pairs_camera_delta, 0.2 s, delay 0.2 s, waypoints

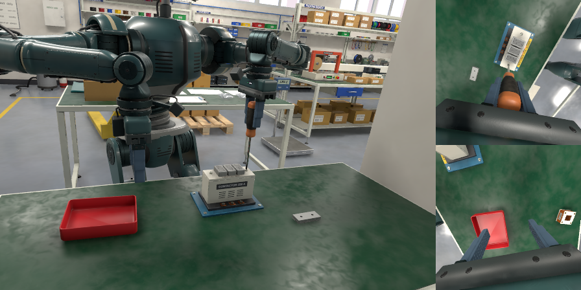R -174 49 635, -6 94 34, 35 34 -87, 80. L 97 -66 822, -8 93 35, -49 -34 80, 29. Base. Camera 470, 8 -93 -35

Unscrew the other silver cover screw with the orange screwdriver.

R: position x=+1 y=+0 z=+0 rotation rx=-0.1 ry=+0.0 rz=+0.0 | L: position x=-1 y=+0 z=+0 rotation rx=-4.3 ry=+51.0 rz=+19.1 grip=-28 | base forward=+1 left=+0 turn_left=+0.0
